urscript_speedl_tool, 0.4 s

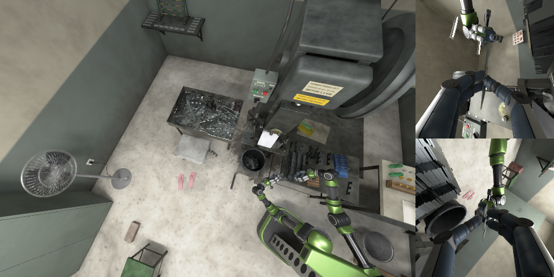R 665 1324 81, -82 51 -26, -18 -67 -72, 9, tips 0 -14 144, 12 12 146, -12 12 146. L 527 1351 94, 77 -51 38, 21 77 60, 0, tips 0 6 145, 12 -7 147, -12 -7 146. Base. Camera 2167, -8 94 33, 100 9 0

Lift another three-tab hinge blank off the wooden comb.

speedl(in_tool([0.100, -0.069, -0.132, 0.50, 0.54, -0.30]), a=5) # right
rq_move(232) # right
set_thumb([0.000, 0.000, 0.000]) # right
set_index([0.000, 0.005, 0.003]) # right
set_middle([0.000, 0.000, 0.000]) # right
speedl(in_tool([-0.113, 0.053, 0.041, -0.54, -0.58, -0.18]), a=5) # left
rq_move(255) # left
set_thumb([0.000, 0.000, 0.000]) # left
set_index([0.000, 0.000, 0.000]) # left
set_middle([0.000, 0.000, 0.000]) # left
set_base([0.000, 0.000, 0.000])
